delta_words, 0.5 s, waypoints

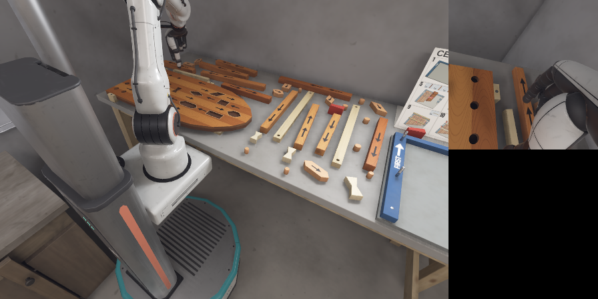R -262 461 1184, 1 100 0, -40 1 92, 58, tips 21 12 177, 21 121 178, 8 62 105, -14 57 94, -30 56 84. Base. Camera 1409, -1 69 73, 100 1 0

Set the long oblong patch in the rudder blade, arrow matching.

R right 51 down 15 away 107 ccw 31 tipleft 1 open 1t500500500i500500500m500500500r500500499l500500499 B500500500
